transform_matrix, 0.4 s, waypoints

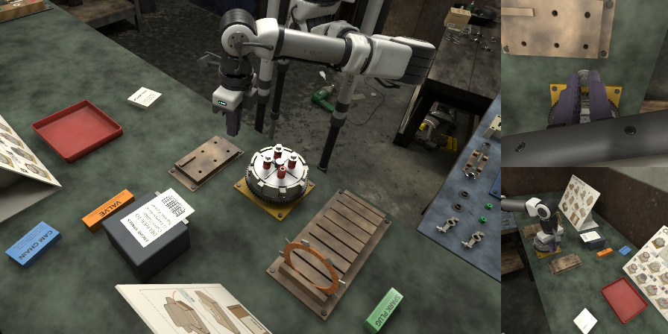R 661 -59 107, 1 0 -100, -100 6 -1, 11. Base. Camera 1192 152 610, -64 -20 -74, -36 93 7
matrix: -0.063 -0.998 0.006 0.661 -0.998 0.063 0.002 -0.059 -0.002 -0.006 -1.000 0.107; gripper: 0.011
base: 0.000 0.000 0.000

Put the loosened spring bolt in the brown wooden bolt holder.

matrix: -0.332 -0.943 -0.002 0.656 -0.943 0.332 -0.002 -0.070 0.003 0.001 -1.000 0.051; gripper: 0.000
